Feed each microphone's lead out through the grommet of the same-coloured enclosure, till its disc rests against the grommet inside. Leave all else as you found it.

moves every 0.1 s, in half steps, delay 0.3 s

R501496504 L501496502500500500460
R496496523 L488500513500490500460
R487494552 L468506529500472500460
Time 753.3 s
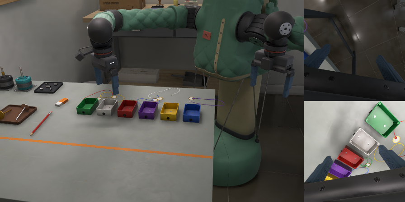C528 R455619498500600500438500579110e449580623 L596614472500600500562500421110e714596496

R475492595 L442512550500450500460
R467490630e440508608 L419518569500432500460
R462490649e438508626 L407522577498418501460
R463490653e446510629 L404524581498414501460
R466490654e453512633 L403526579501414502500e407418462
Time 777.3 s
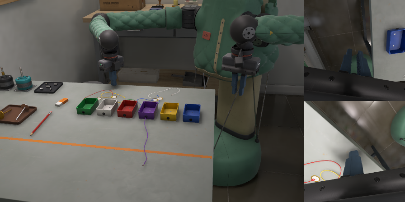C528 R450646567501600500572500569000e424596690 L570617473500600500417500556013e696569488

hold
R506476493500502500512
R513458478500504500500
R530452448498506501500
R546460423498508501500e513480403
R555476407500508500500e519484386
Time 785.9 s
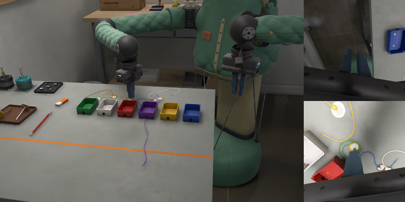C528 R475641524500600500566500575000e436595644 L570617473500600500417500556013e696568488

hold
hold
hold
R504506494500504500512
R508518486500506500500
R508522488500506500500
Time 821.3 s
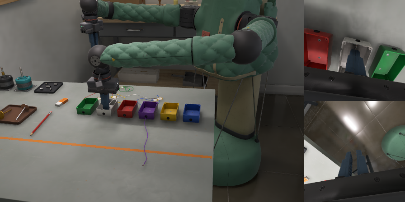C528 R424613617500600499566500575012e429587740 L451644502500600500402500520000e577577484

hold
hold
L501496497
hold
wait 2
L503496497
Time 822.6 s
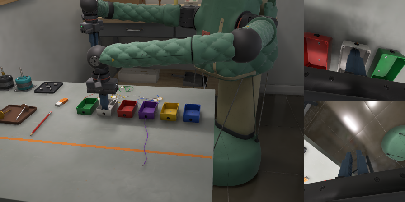C528 R424613617500600499566500575012e429587740 L450644500500600500402500520000e576576485

hold
hold
hold
L504496499
hold
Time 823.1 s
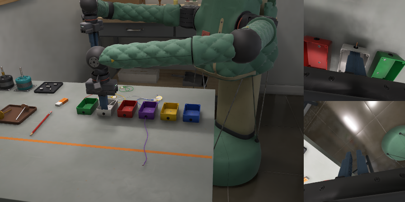C528 R424613617500600499566500575012e429587740 L450644498500600500402500520000e576576485

hold
hold
hold
hold
L503498501500500500513
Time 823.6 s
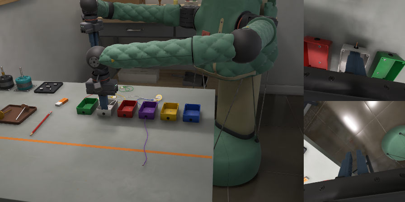C528 R424613617500600499566500575012e429587740 L450644498500600500402500520000e576576485

hold
hold
L502496499
hold
hold
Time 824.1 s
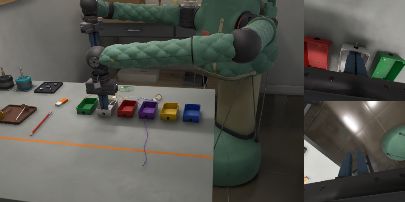C528 R424613617500600499566500575012e429587740 L450644498500600500402500520011e576576485

L503492501
L503482501
L503472501
L504466499
L500470489
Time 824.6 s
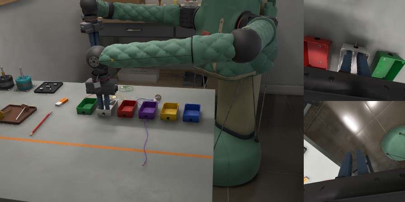C528 R424613617500600499566500575012e429587740 L450642498500600500402500520013e576576485

L498482477
L497494469
L496502467
L497512475e481514507
L500524489e483516506
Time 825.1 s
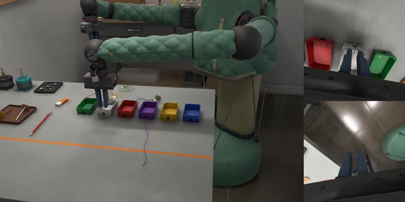C528 R424613617500600499566501575012e429587740 L450637495500600500402500520013e576574485

L501530497
L503532501
L503524501
hold
hold
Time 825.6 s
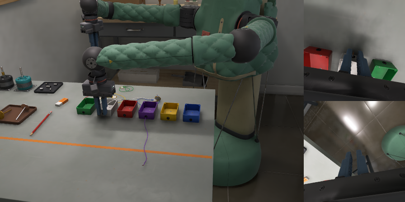C528 R424613617500600499566501575012e429587740 L449643491500600500402500520013e575576485

hold
hold
L502498499
hold
hold
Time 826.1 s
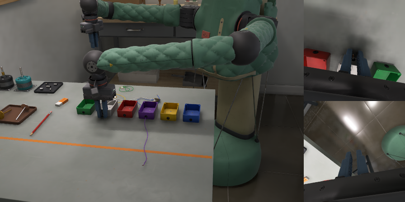C528 R424613617500600499566501575012e429587740 L449645491500600499402500520013e575578485

hold
hold
hold
hold
hold
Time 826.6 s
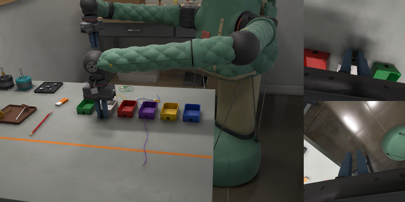C528 R424613617500600499566500575012e429587740 L449646491500600500402500520013e575578485

hold
hold
hold
L503496501500500500487
hold
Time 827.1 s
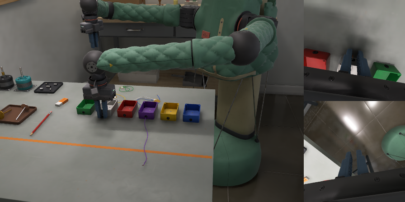C528 R424613617500600499566500575012e429587740 L449646491500600500402500520013e575578485

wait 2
L504498499
L499496485498500501500
L496490465493500503500
L489486442484500504500
L485482420479500506500e477492513
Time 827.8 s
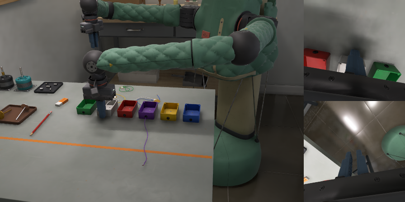C528 R424613617500600499566500575012e429587740 L449645491500600499402500520000e575578485

L482484406475500507500e473492514
L481486398472500506500e470500516
L480494401474502505500e466508517
L481500404474500505500e466512517
L485504420479500506500e465516515
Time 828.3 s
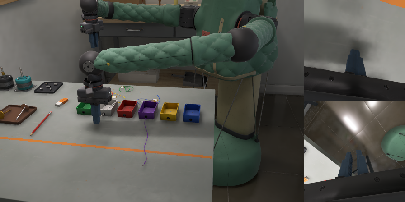C528 R424613617500600499566501575012e429587740 L445643474497599485402500520000e574575486

L489504436482500504500
L493498452486500503500
L495496463489500504500
L496496467491500503500
L497496463490500502500
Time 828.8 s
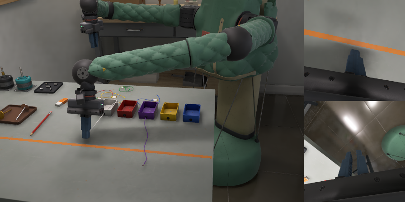C528 R424613617500600499566500575012e429587740 L440643452493594466402500520000e569575488

L491496454488500502500
L489494442485500506500
L489494436484500504500
L489494436486500503500e456522525
L491496446491500503500
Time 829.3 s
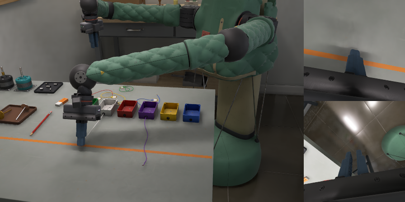C528 R424613617500600499566501575012e429587740 L438643441491590457402500520000e567576490

L495496457
L496498467
L498496473
L500496483
hold
